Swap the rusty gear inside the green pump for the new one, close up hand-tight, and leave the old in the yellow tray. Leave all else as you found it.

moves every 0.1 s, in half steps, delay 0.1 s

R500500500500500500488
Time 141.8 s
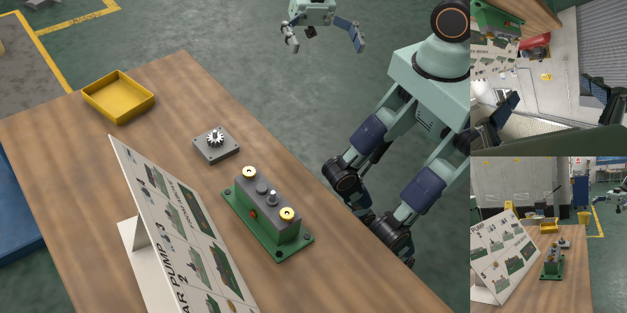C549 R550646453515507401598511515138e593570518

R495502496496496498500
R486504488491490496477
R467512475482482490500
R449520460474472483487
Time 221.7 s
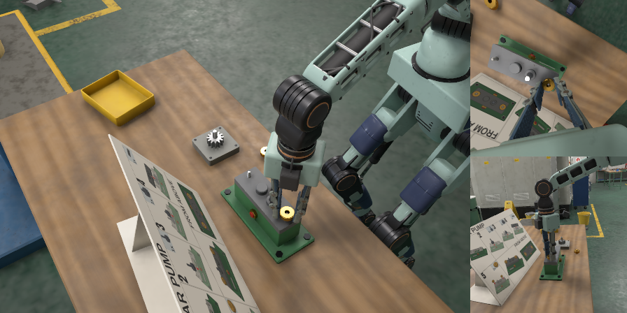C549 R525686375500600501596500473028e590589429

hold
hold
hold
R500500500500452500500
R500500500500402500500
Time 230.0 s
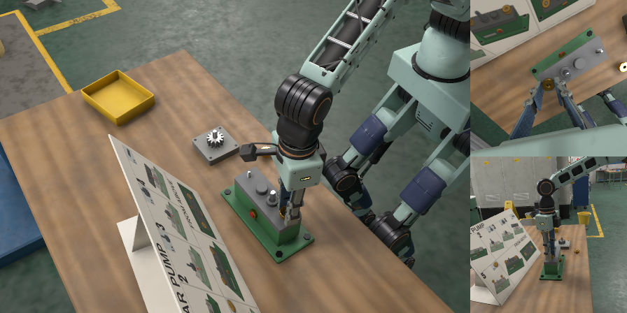C549 R525686375500600500453501588027e579587440

R497498499503386501500
R497498499503386501500
R497498499503386501500
R497498499502386499500
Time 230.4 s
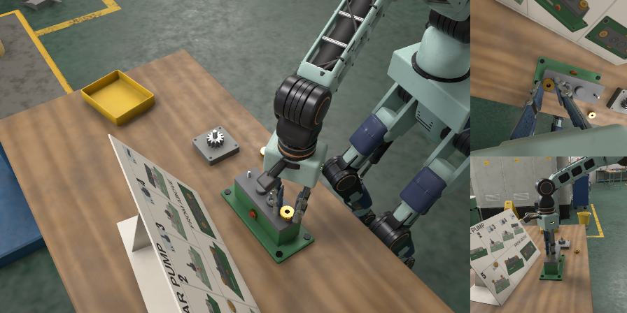C549 R525686375500600500402500521027e575589443

R497498499502386499500
R499498498502386499500
R500498500502384499500
R500498500501386497500
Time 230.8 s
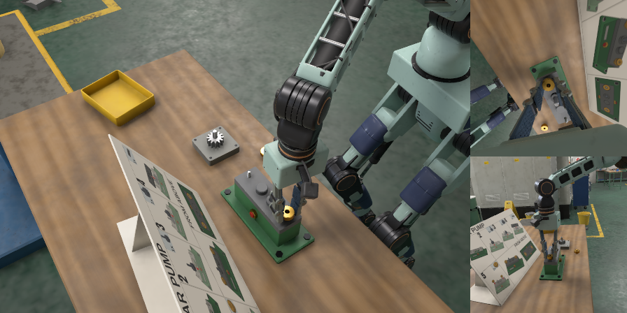C549 R525685375499600500421500439027e572590446

R500498500501384497500e476516519
R500498500502386496500
R500502500502386499500
R501500502502394499500
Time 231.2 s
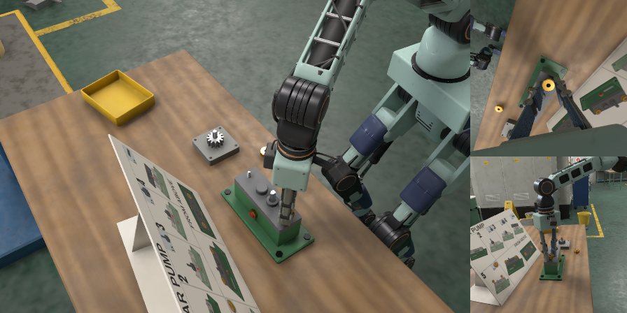C549 R525685375500600501496500400027e567594450

R501498502500434500500
R501500502500478500500
R501500502502496499500
hold
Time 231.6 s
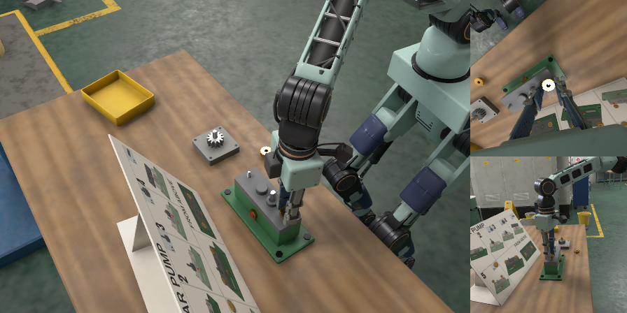C549 R525685375500600500526500404027e566595451

hold
R501490502
R503478501500502500500
R509472495500508500500
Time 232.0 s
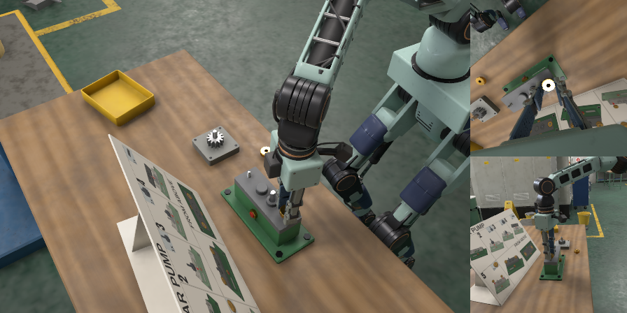C549 R525683375500600501526501403027e566594451

R519474484500520500500
R534488464498544501500
R550506447498568501500
R556530441500582500500
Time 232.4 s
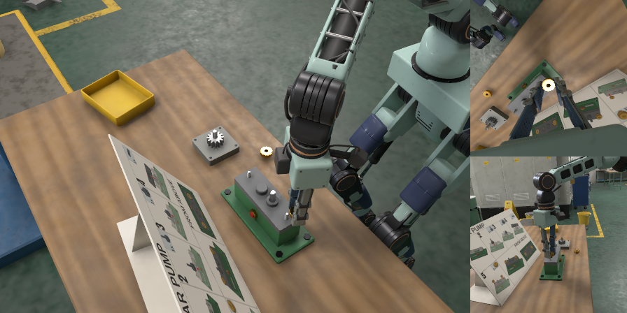C549 R532680368500600500494500400027e571592446

R552554446498590501500
R533578465499594503500
R516588484498592501500
R503580494498574501500
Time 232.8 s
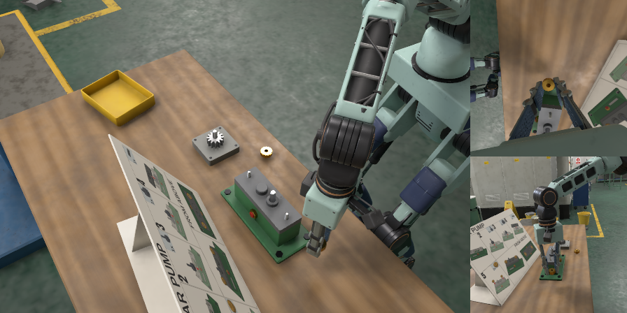C549 R540696360500600501432501427027e574597436

R499560498498548501500
R500538500498524501500
R501524502
hold
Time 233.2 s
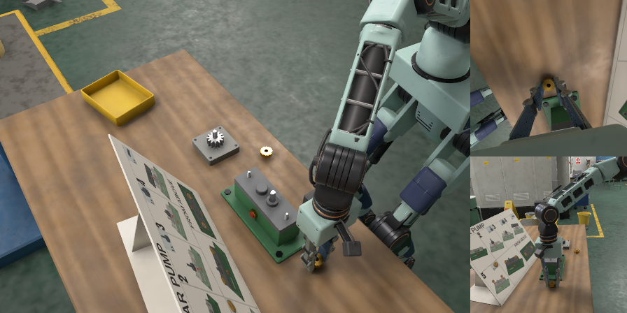C549 R540706360500600500417500445027e574600433

hold
R500500500
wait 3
R500502500500500500513
hold
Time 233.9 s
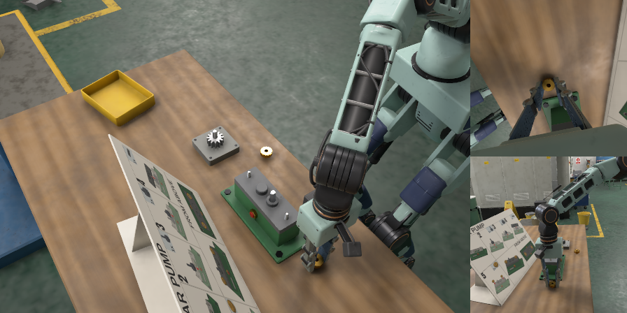C549 R540706360500600500417500444027e574600433

hold
hold
R500498500500502500500
R500490500500514500500
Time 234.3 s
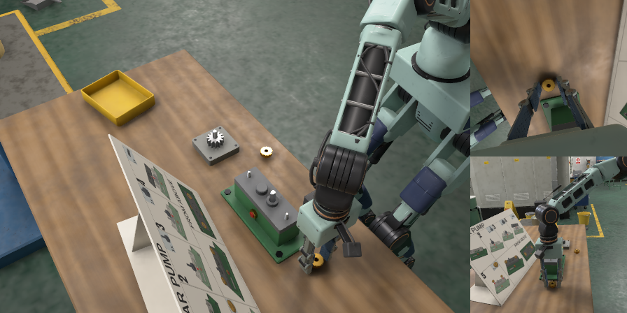C549 R540706360500600500417500445041e574600433

R500480500500532500503
R500462500498558501500
R500444500498582501505
R501430502498598501500
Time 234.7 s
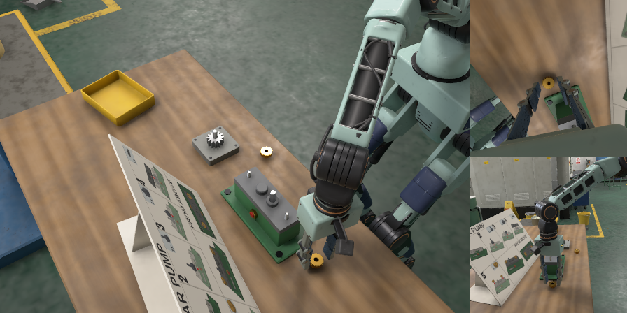C549 R540700360500600500403500475045e578595433

R499426503500604500503
R493428509500608500500
R487430517500612500506
R476440530500610500500
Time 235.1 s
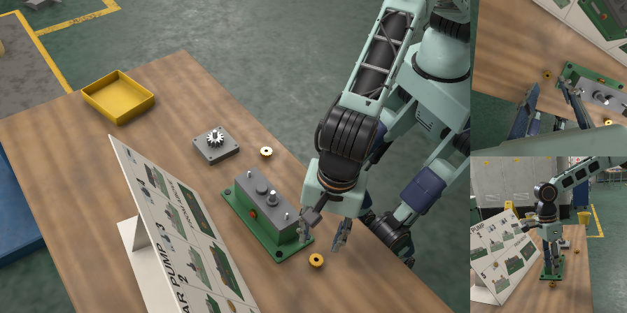C549 R539684361500600500415500553051e584588434

R466454541498608501507
R459472549498610501500
R455486554500610500507
R452496556500608500500
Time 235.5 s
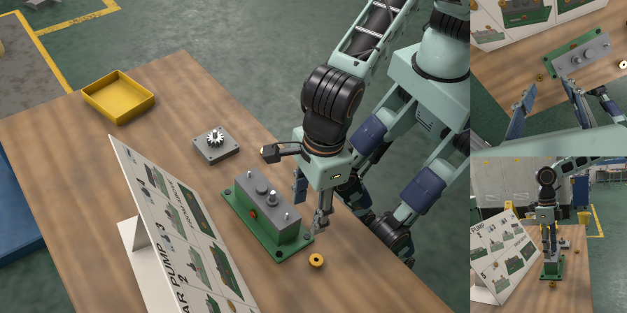C549 R531675370500600500483500599064e586584437

R450500557500610500507
R453500558500608500500
R455502554500600500500
R462514546500580500500
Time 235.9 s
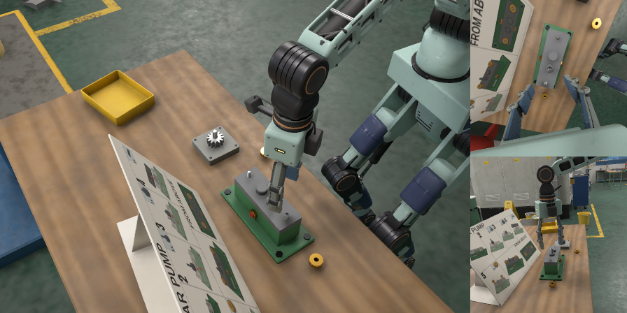C549 R520675383500600500561500579075e585583439

R474528531500550500500
R486534515501524502500
R494532506501508502500
R500520500
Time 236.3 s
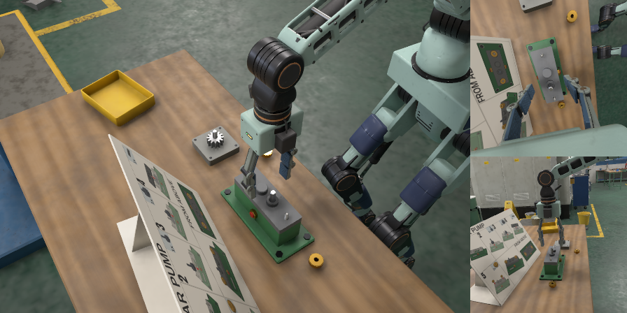C549 R515681389500600500584500555075e583585439

hold
hold
hold
hold
R500520500500500500497
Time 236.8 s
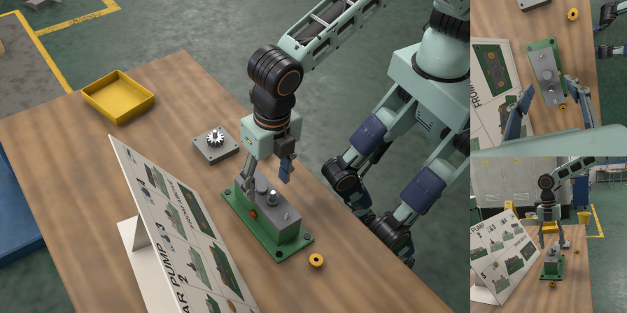C549 R515682389500600500584500555075e583585439

R502540499500498500496
R502544499
R502534499
R500520500
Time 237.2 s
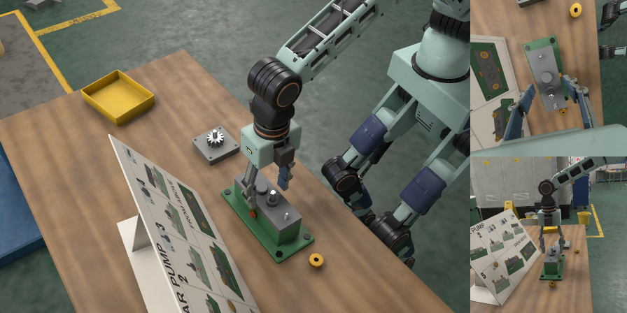C549 R516690389500600501583500555071e582587437

hold
hold
R500498500500500500460
R500500500500500500460
R500500500500500500460
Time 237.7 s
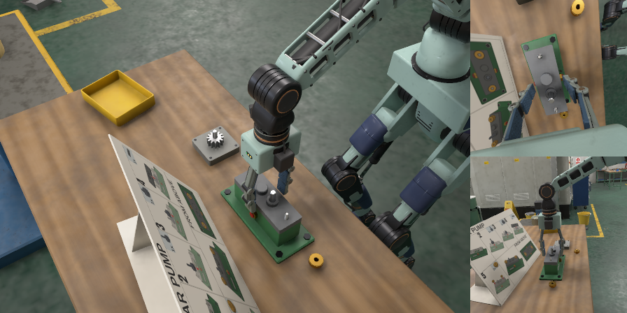C549 R516691389500600500583500555071e582588437

hold
hold
R500500500500500500460
R500500500498500501460
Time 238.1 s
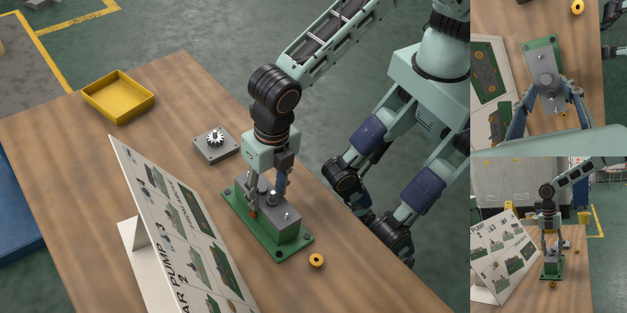C549 R516691389500600501583500555058e582588437

R500500500498500501490
R500500500500500500490
R500500500500500500490
hold
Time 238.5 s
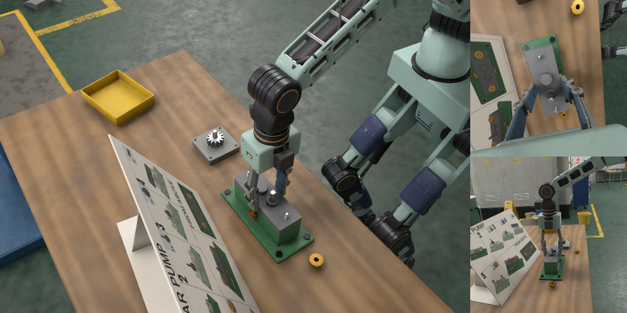C549 R516691389500600500583500555058e582587437

hold
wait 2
R500490500
R500476500
R500450500
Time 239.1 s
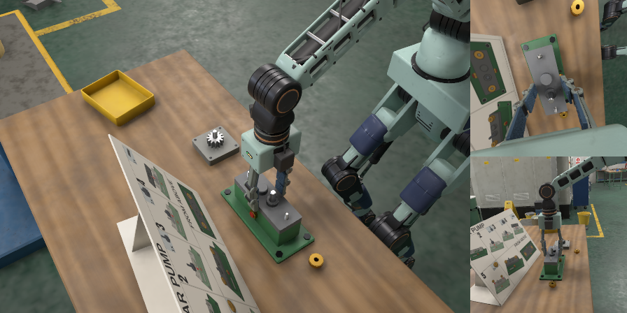C549 R516690389500600501583499555057e582587438

R500426500
R504414502
R511420507
R530446519
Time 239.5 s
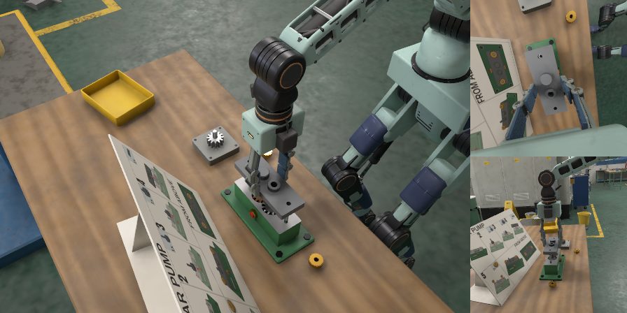C549 R516675389500600500583500555057e586582441

R552478532
R568498544
R576508550
R572526548
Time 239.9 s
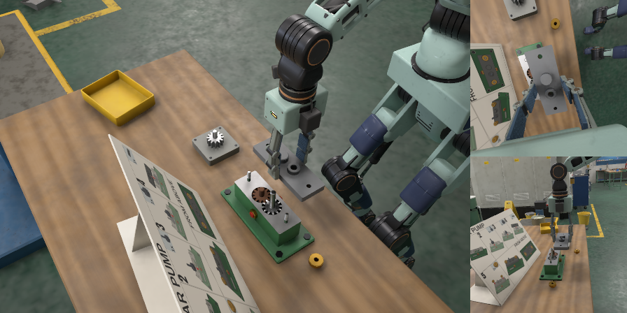C549 R530674398499600500583501556057e597570448

R559546537
R535570524
R515584510
R504588502
